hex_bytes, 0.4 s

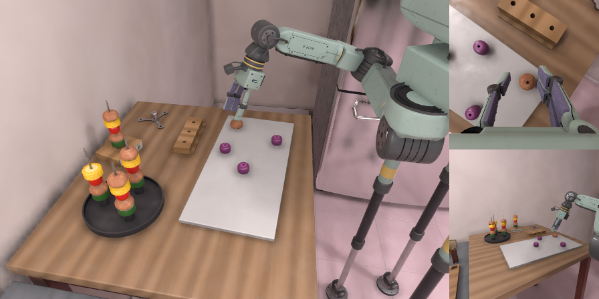R 21 533 875, -35 93 -14, -35 0 94, 52. Base. Camera 613, -1 62 78, 100 2 0

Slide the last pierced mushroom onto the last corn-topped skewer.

79484080E7F77EB81D90B800800800
